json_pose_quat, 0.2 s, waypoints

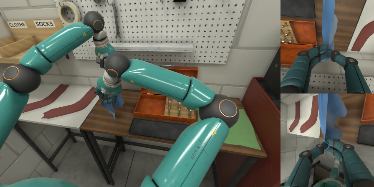R 475 -29 226, 33 48 -82, 12 -88 -46, 0, tips 0 -6 147, 12 5 148, -12 4 147. L 623 -24 269, 22 -4 -97, 6 100 -3, 0, tips 0 6 143, 12 -6 145, -12 -5 145. Base. Camera 45 -280 596, 78 18 -61, 17 -98 -7
{"right": {"position": [0.475, -0.029, 0.226], "rotation": [0.247, -0.953, -0.016, -0.176], "gripper": 0.000, "thumb": [0.000, -0.006, 0.147], "index": [0.012, 0.005, 0.148], "middle": [-0.012, 0.004, 0.147]}, "left": {"position": [0.623, -0.024, 0.269], "rotation": [0.111, 0.027, 0.993, -0.017], "gripper": 0.000, "thumb": [0.000, 0.006, 0.143], "index": [0.012, -0.006, 0.145], "middle": [-0.012, -0.005, 0.145]}, "base": [0.000, 0.000, 0.000]}

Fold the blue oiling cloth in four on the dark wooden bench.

{"right": {"position": [0.467, -0.027, 0.240], "rotation": [0.251, -0.959, 0.011, -0.128], "thumb": [0.000, 0.017, 0.134], "index": [0.012, -0.013, 0.139], "middle": [-0.012, -0.012, 0.139]}, "left": {"position": [0.624, -0.025, 0.264], "rotation": [0.111, 0.022, 0.993, -0.017], "thumb": [0.000, -0.006, 0.136], "index": [0.012, 0.004, 0.141], "middle": [-0.012, 0.005, 0.140]}}
